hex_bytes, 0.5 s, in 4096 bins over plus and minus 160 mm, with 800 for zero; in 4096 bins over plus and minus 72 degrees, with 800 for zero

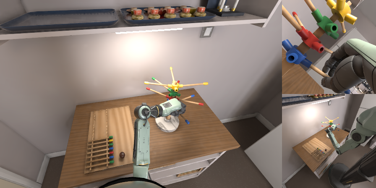R 230 591 471, 62 78 10, 70 -61 36, 10, tips 19 39 149, 30 67 150, 8 68 150, -13 51 67. Base. Head -11 43. Camera 821, 0 68 73, 100 0 0

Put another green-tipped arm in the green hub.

8037CF7E3800800800D0D80A7E38008058587FF8008527FF8017EA88E800800800800800
